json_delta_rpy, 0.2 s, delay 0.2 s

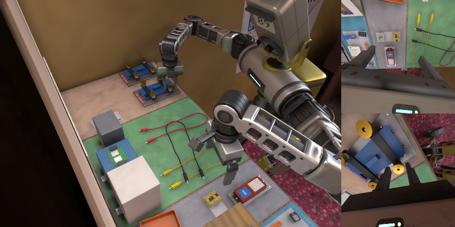R 365 -262 60, 0 0 -100, -99 14 0, 38. L 380 279 217, 0 0 -100, 0 -100 0, 110. Base. Camera 607 608 794, -19 -67 -71, -96 28 -1

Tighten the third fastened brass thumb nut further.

{"right": {"position": {"x": -4.9, "y": 4.2, "z": 35.0}, "rotation": {"roll": 0.0, "pitch": 0.0, "yaw": 4.9}}}
